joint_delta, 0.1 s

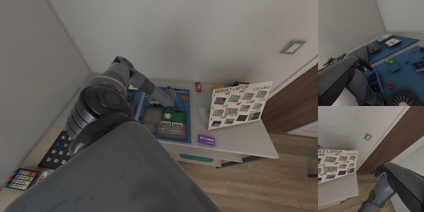R joints 59 75 -26 98 -108 87 -148, 581 -242 495, 0 0 -100, 100 0 0, 96, tips 17 -13 122, 29 106 123, 6 107 125, -18 107 121. L joints 47 64 -95 90 62 -91 -173, 408 478 29, 1 26 -97, 70 -69 -18, 44, tips 17 -6 123, 27 -89 124, 6 -44 75, -13 -40 67. Torso joints 804. Base. Head 48 55. Camera 98 53 729, 39 43 -82, 74 -68 0

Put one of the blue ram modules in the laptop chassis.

R505494496495496502500500 L496489498484499506497503t500503500i500502498m500500500r500500501 B500500500 E500500
